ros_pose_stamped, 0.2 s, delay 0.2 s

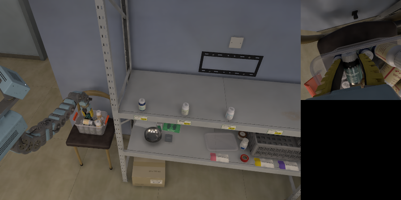R 810 -15 555, 4 -4 -100, 15 -99 4, 42. Base. Camera -459 -924 2171, 69 18 -70, 26 -97 0
pose: {position: {x: 0.8103, y: -0.0153, z: 0.5548}, orientation: {x: 0.997, y: 0.076, z: 0.019, w: 0.019}}
gripper: {position: 0.0423}
base: {forward: 0.0000, left: 0.0000, turn_left: 0.000}

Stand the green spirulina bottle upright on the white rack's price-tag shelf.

pose: {position: {x: 0.8095, y: -0.0124, z: 0.5688}, orientation: {x: 0.997, y: 0.080, z: 0.013, w: -0.011}}
gripper: {position: 0.0329}
base: {forward: 0.0000, left: 0.0001, turn_left: 0.000}
